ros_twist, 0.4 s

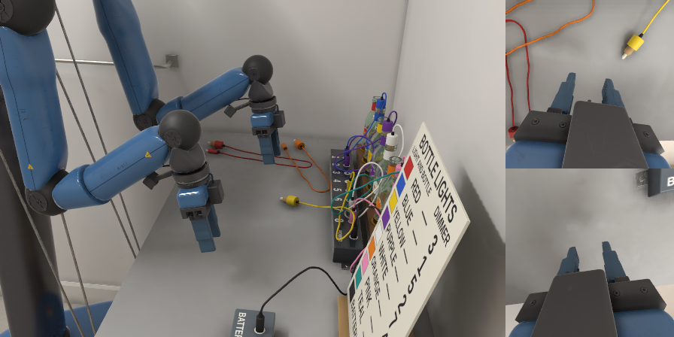R 415 -251 92, 24 0 -97, 0 -100 0, 41. L 499 165 91, 20 -3 -98, -19 -98 0, 46. Base. Camera 586 -1146 675, -9 90 -43, 99 12 3

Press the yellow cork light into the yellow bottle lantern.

right_twist: {linear: {x: 0.000, y: 0.000, z: 0.000}, angular: {x: 0.00, y: 0.00, z: 0.00}}
right_gripper: {position: 0.041}
left_twist: {linear: {x: 0.132, y: -0.136, z: -0.013}, angular: {x: 0.09, y: 0.31, z: -0.30}}
left_gripper: {position: 0.046}
cmd_vel: {linear: {x: 0.000, y: 0.000}, angular: {z: 0.000}}
